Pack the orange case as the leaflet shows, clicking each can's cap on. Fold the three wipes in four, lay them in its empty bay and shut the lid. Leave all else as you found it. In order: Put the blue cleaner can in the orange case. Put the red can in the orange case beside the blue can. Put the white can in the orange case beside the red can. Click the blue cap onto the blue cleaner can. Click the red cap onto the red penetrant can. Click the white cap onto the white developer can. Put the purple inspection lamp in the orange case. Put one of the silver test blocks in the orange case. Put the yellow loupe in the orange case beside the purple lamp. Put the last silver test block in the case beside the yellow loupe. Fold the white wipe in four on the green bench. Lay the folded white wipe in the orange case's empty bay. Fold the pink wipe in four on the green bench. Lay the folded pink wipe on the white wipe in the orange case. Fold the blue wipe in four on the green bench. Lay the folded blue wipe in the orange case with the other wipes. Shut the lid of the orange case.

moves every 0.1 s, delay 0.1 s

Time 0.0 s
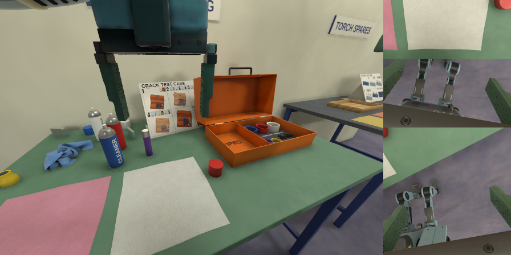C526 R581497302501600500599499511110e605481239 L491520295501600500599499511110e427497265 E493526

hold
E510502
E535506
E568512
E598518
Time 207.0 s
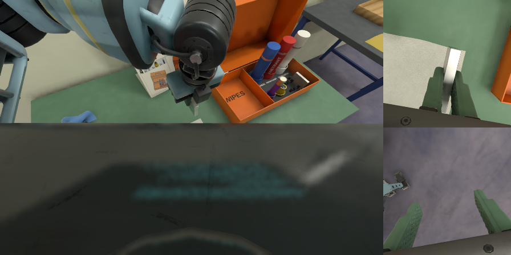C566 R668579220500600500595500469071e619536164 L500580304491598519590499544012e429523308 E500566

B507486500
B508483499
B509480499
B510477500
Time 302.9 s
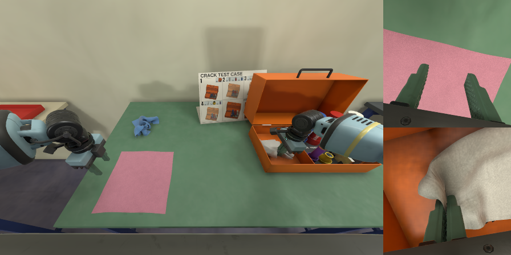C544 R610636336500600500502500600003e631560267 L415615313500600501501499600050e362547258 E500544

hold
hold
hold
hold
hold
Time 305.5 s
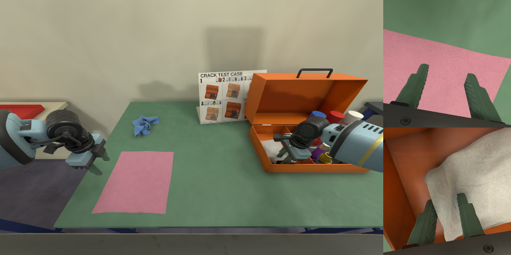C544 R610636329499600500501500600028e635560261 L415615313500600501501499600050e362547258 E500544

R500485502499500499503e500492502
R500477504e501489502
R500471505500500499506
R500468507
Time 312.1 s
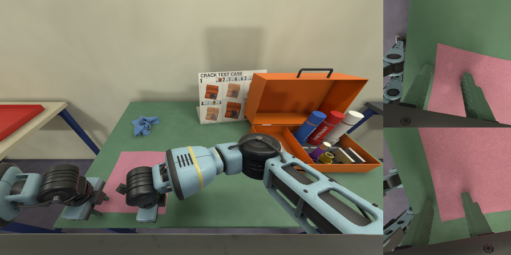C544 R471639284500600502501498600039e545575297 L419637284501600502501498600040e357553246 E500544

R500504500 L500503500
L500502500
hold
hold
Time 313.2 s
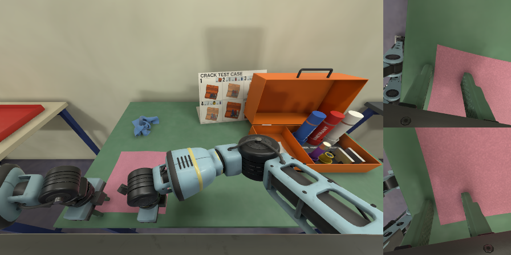C544 R471640284500600502502498600039e544576297 L419638284500600502501498600040e357553246 E500544

R500502501 L500502501
R500502502500500500492 L500502501499500500496
R500502503 L500502502
R500502503500500500495 L500502503499500500495
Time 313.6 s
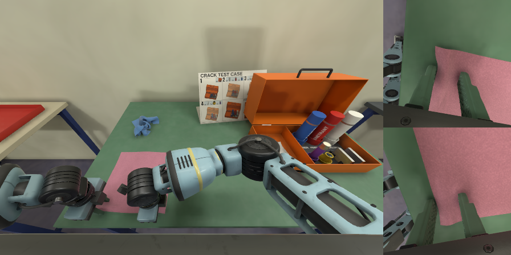C544 R471640284500600502501498600030e544575297 L419638284500600502501498600031e357553247 E500544

R500502504 L500502504
R500502503500500500495 L500503503500500500495
R500502504 L500503503
R500502503499500500495 L499502503500500500495
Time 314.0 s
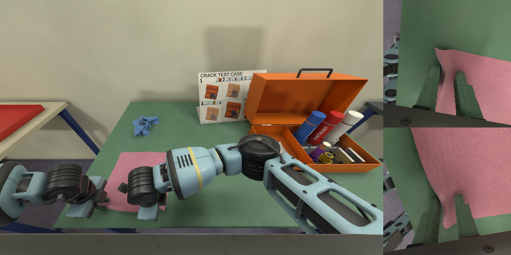C544 R471640285500600502501498600020e544575297 L419638285500600502501498600020e358554247 E500544

R500502504 L499502504
R500502504500500500495 L499503503499500500495
R500502504 L500502503
R500502503500500500497 L500503503500500500497
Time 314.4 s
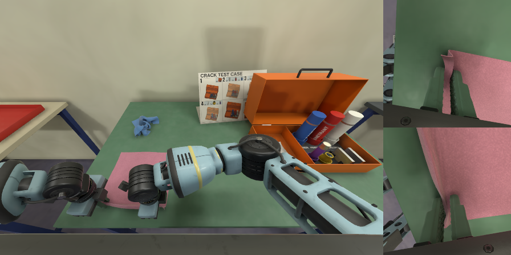C544 R471640287500600502501498600010e545575298 L419638287500600502501498600010e358553248 E500544

R500502503 L500503503
R501502504 L499503503
R501502504 L499503503
R500502504 L499502503
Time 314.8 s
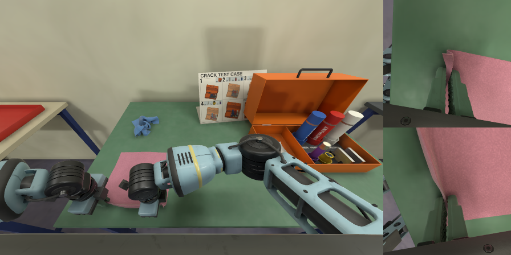C544 R471640288500600502501498600005e545575298 L419638288500600502501498600006e358554249 E500544

hold
L500503502
hold
R500502501500500500495
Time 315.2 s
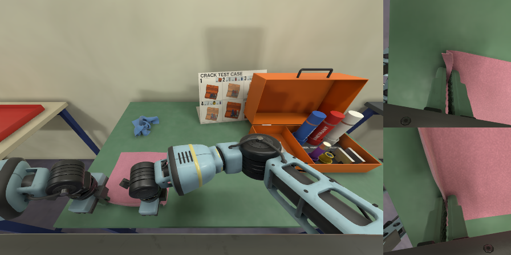C544 R471640288500600502501498600005e545575298 L419638289500600502501498600006e358554249 E500544

hold
hold
hold
hold
R500498503 L499499503
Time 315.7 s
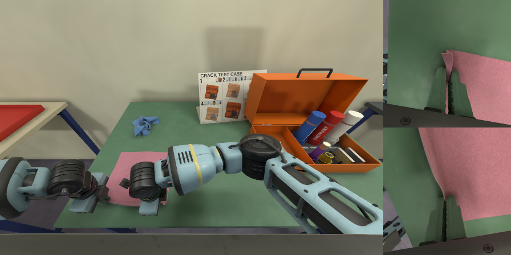C544 R471640288500600502501498600002e545575298 L419638289500600502501498600006e358554249 E500544

R500494507 L499494506
R500489511 L500489511499501500495
R500486514 L500486514
R501485516 L500485517500500501500
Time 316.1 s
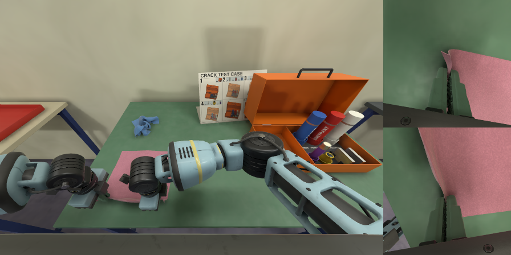C544 R471636293500600502502498600002e546572299 L419634293500600501502499600002e359552251 E500544

R500486517 L500485517
R500486517499500499500 L500486517
R500486517e500487503 L500486517499500500500
R500486517 L500486517
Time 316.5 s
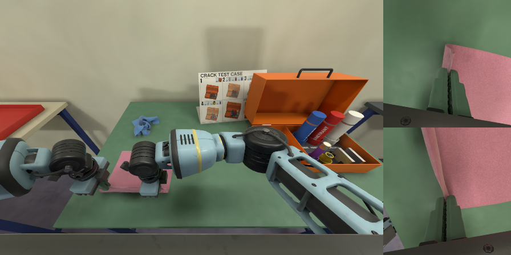C544 R471630300500600501502499600002e546568300 L419627300500600501502499600002e360550254 E500544

R500486517 L500486518
R500486517 L500486517
R500485517 L500486517
R500486517 L501486517
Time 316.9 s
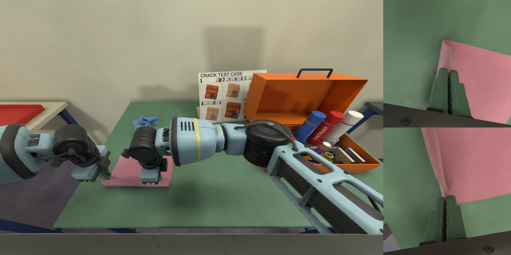C544 R471623308500600501502499600002e546564301 L419621308500600501502499600002e362549258 E500544

R500487517 L500487517499500500500e505492511
R500493518 L500493518500500500500
R500501518 L500501518501500500500
R499507518502500500500 L500508518502500500500
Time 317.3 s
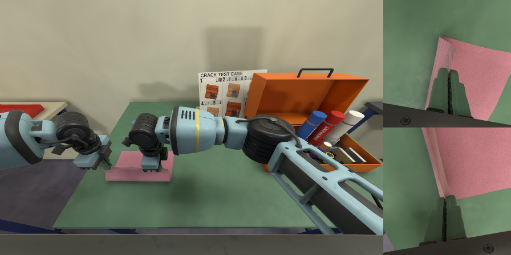C544 R471620315500600501502499600002e546562301 L419618315500600501502499600002e364546263 E500544

R499512518503500500500 L500512518503500500500
R499514518503500500500 L500514518503500500500
R500514518503500500500 L500514518503500500500
R500515518503500500500e496502498 L500515518503500500500
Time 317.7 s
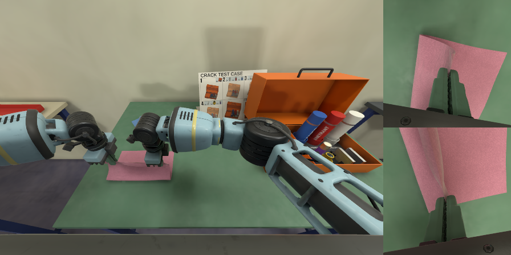C544 R471625323500600505502495600002e544564300 L419623323500600504502496600002e367548267 E500544

R500515518e495502497 L500515518503500500500
R499515517 L500515517
R499516516 L500515516
R499515517501500501500 L500516516
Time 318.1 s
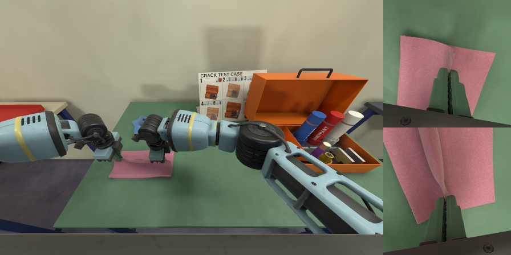C544 R471631330501600506501494600002e542565300 L420629330500600507502493600002e370550271 E500544

R500514516 L500515516
R500512513 L500512513
R500509509 L500508509
R500505505 L500504505
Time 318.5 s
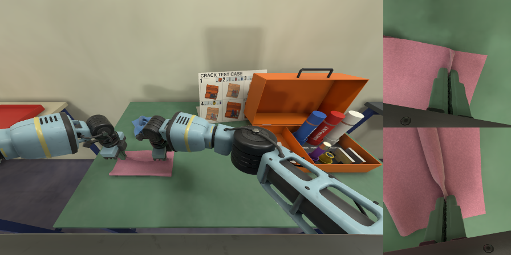C544 R472637336500600507501493600002e538568298 L419635336500600507502493600002e374554276 E500544

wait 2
R500501499
hold
R501502501 L501501502
R502503503500500499510 L502502504500500500510
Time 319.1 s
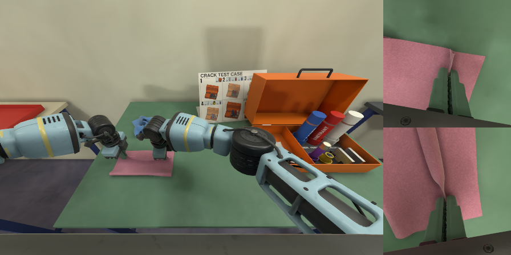C544 R472638337500600507501493600002e538568298 L420636337500600507502493600002e375554277 E500544

R503505504500500499505 L502503506500500500505
R503505506500500500511 L502502508501499500516
R502503509501500500500 L502501510502499500500
R501500510503500500515 L501500510503500500515
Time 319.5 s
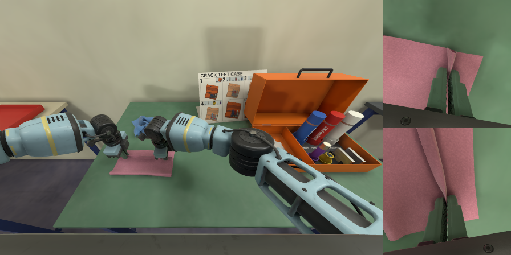C544 R473639338500600507501493600008e537569297 L420637339500600507501493600008e376555278 E500544

R500499510503500500500 L500500510503500500500
R500500511503500500500 L500500511503500500500
R500500511 L500500511503500500500
R500500511502500500500 L500500510
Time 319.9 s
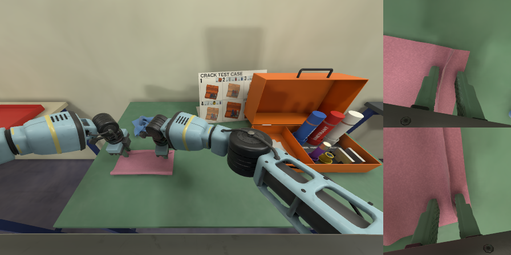C544 R473639343501599511501489599023e536569297 L421637344500599511501489599023e377555279 E500544

R500500510503500500500 L500500510502500500500
R500500510 L500500510502500500500
R500501511502500500500 L499500510502500500500
R499501510502500500500 L500500510502500500500e504497504
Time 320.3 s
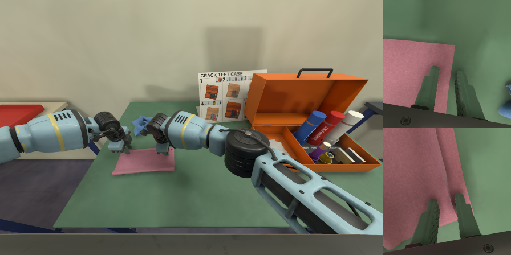C544 R473639347501599514501486599023e533568296 L421637348500599514501486599023e379556281 E500544

R499501508502500500500 L500500508502500500500
R500501506 L500499506
R500501504 L500500504501500500500
hold
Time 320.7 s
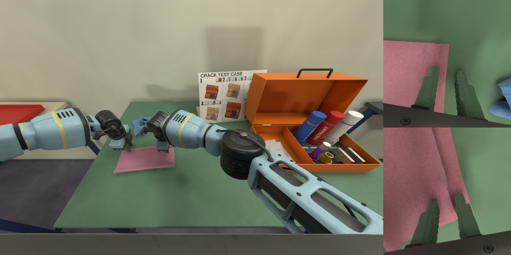C544 R473639351501599516501484599023e531568295 L421637351500599517501483599023e380555282 E500544

R500501500
hold
hold
R500496499501500500503 L500491499500501500504
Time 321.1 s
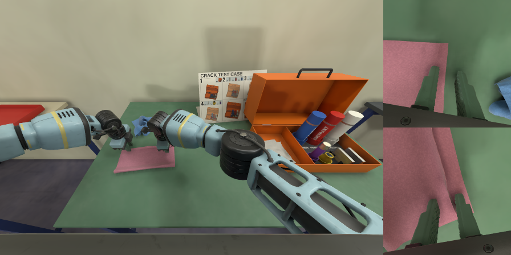C544 R473639351501599516501484599023e530568295 L421637352500599517501483599023e380555282 E500544

R501490498501501500506 L500482498500501500508
R503483497 L500477497500503500500
R505480496500500501500 L499480494499507501500
R506480495e519487510 L498486493498511501500
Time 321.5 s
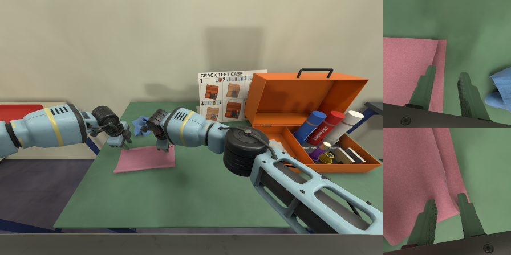C544 R474634350501598517502483598029e536565298 L421629351501598517505483598031e378551280 E500544

R510483493499500500505 L498493493497513501500
R513485490498500500500 L498496493497514501500
R516487489497500500500 L497497493497515501504
R518489488496500500500 L497498493497515502500
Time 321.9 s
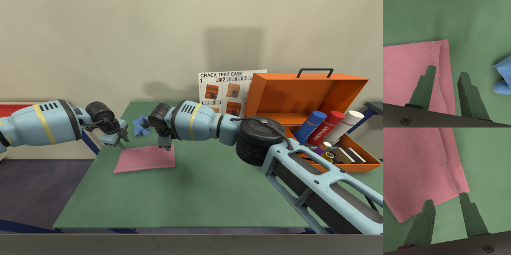C544 R478626347500599516502484599034e545561301 L420626347502599513525487596031e376550278 E500544

R518490487495500500505 L497497493497514502504
R519490487496500500500 L497497492497514501500
R519491488496500500500 L497497492497515501500
R519491488496500500500 L497497492496515501500
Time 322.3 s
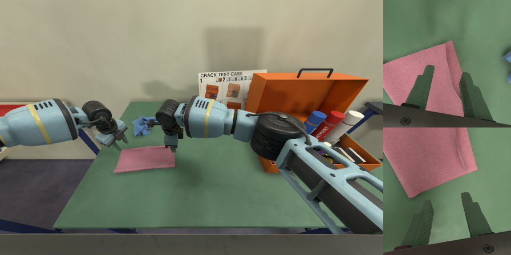C544 R485622342500599511502489599039e553560303 L418625345502600510543491590036e375550278 E500544

R519490487496500499504 L497497493497515501503
R519491487496500499500 L496498493497514502500
R519491488496500500503e521494500 L496497493497514502500e499495499
R520493488496500500500 L497497493497515501500e499495499
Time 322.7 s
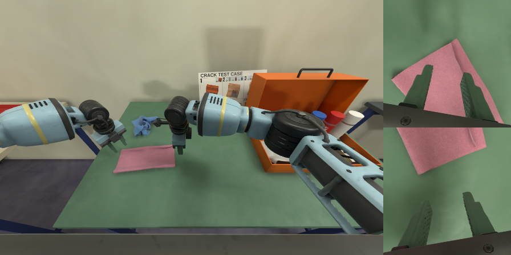C544 R494618335500600505502495600046e565558303 L417623341501600504564496577039e374549277 E500544

R521494488497500500500 L497497493497515501500e499496499
R521497488 L497501493497515501500
R521496490499500500503 L498500495499515501500
R521499490 L499502495500515500500
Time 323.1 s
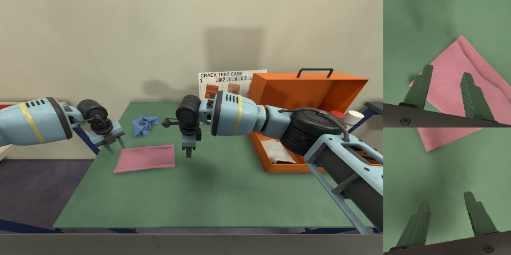C544 R503615330499600501502499600049e575558303 L415623338500600500580500560039e374548276 E500544

R522500490 L499503495500515500503
R522500490 L499503496500514500500
R522501491500500499504 L499504496499514500500
R522501490 L500504495499515500500
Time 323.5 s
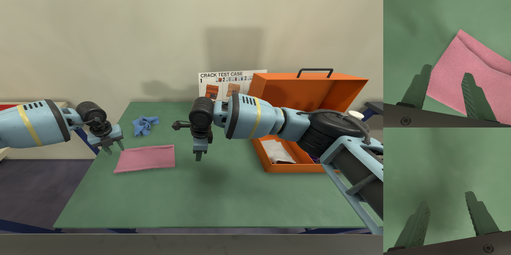C544 R512615325499600501502499600053e585558301 L415624336500600500591500541042e373548275 E500544

R522501490 L500504495500515500500
R522500490e523497492 L499503496500515500500
R521500491e522496492 L499503496500514500500
R517500493 L499502496500512500500
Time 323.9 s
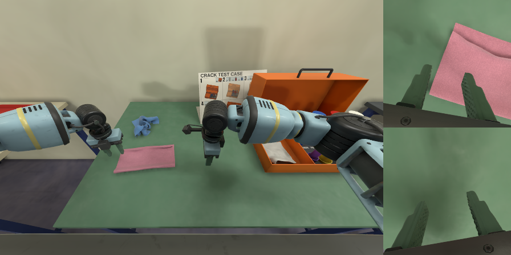C544 R522615321500600501502499600053e595557297 L415625334500600500598500519042e372549274 E500544

R513501494500500500503 L499503497500509500500
L500501499
R502500499 L500500500500501500500
hold
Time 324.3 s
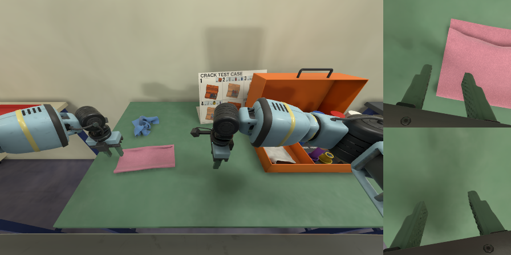C544 R526615319500600501502499600056e598557296 L415626333500600500600500509042e371549273 E500544

R500500500
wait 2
L502510500
L504520500500499499500
L504525500500498498500
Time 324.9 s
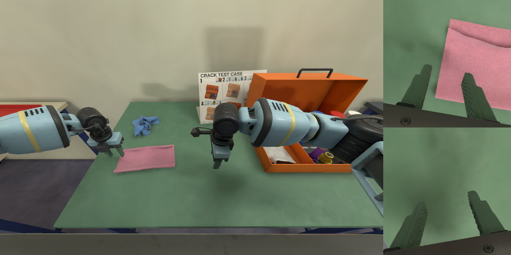C544 R526615319500600501502499600056e598557296 L415629334500600500600500509042e372550273 E500544

L504522500500499498500
L503514500
hold
hold
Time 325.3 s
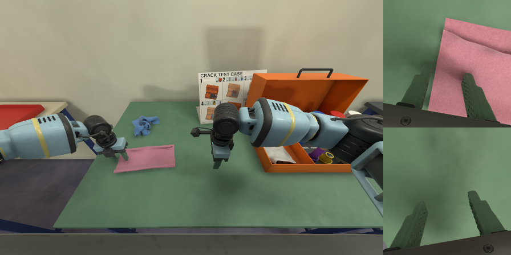C544 R526615319500600501502499600056e598557296 L417636334502600500599498510042e373554275 E500544

hold
L499502500
L500503500
L500504500
L500504500
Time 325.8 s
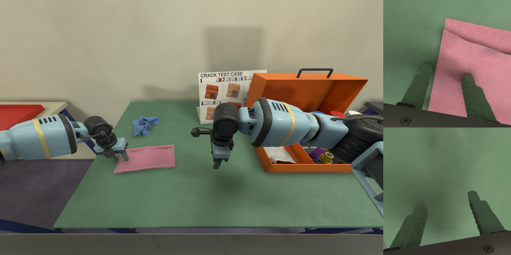C544 R526615319500600501502499600056e598557296 L417638334502600500599498510042e373554275 E500544

hold
hold
hold
L501502500500499500493
L502502500500499500488
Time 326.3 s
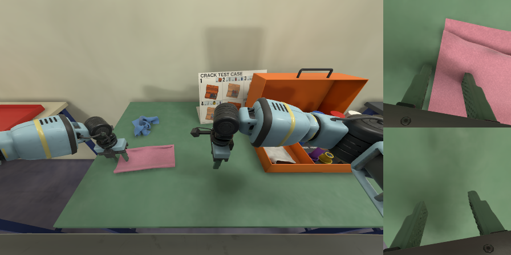C544 R526616319500600501502499600056e598557296 L417638334502600500599498510042e373554275 E500544

L502502500
L502502500499500500496
L503502500
L503502500500500500495e502497503
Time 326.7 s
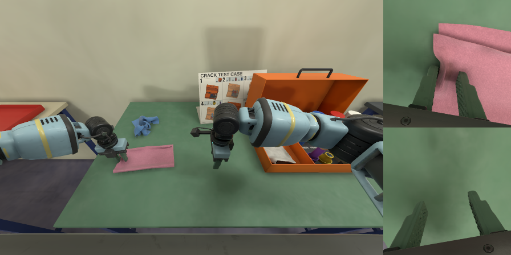C544 R526616319500600501502499600056e598557296 L417638334503600500599497511026e374555276 E500544

L503502500
L503502500500500500494
L503502500
L503502500500500500495
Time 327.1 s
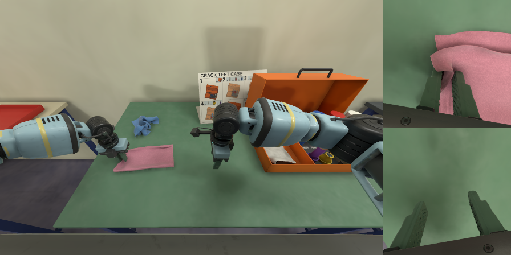C544 R526615319500600501502499600056e598557296 L419638334503600500599497511015e374554276 E500544

L503502500
L503502499499500500497
L503502499
L503503500
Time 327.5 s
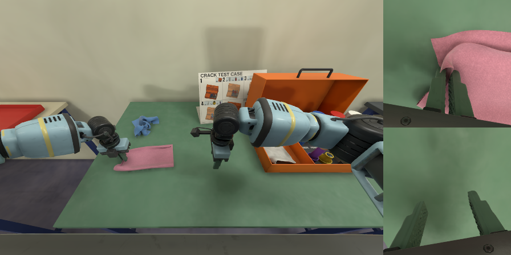C544 R526615319500600501502499600056e598557296 L420638334503600500599497511006e375554277 E500544

L504503500500500500495
hold
hold
hold
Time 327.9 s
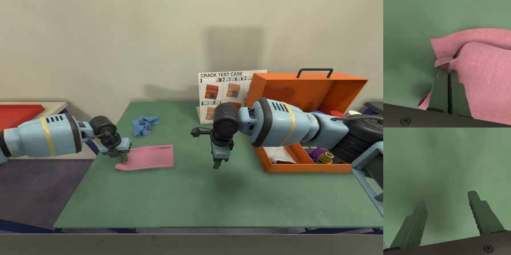C544 R526615319500600501502499600056e598557296 L421638334503600500599498511002e375554278 E500544

hold
L504500500
L506497500500501501500
L509492501500501502500
L511489501500500502500
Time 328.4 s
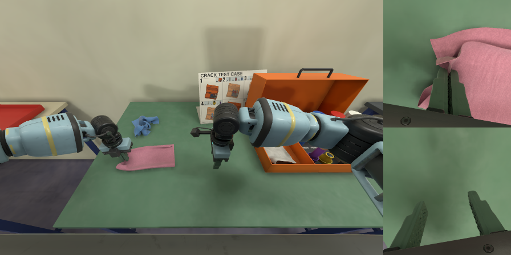C544 R526615319500600501502499600056e598557296 L423636334501600500599499510002e376553278 E500544

L512488501
L512488502
L512488502
L513489501
